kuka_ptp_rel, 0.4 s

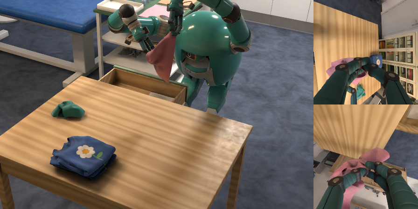R joints 131 58 -51 73 -66 85 39, 610 -41 1056, 14 65 -74, -94 -14 -30, 0, tips 0 -6 143, 12 7 145, -12 6 145. L joints 169 37 -87 51 -94 103 40, 630 66 1204, 63 22 -74, 78 -12 62, 0, tips 0 3 145, 12 2 145, -12 -6 148. Torso joints 273. Base. Camera 2229 759 1978, -76 -36 -55, -44 90 2

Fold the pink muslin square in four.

R: GRIP(9.5)
R: SET_thumb({thumb_x 0.0, thumb_y -9.4, thumb_z 3.3})
R: SET_index({index_x 0.0, index_y 7.1, index_z 2.1})
R: SET_middle({middle_x 0.0, middle_y 8.3, middle_z 2.1})
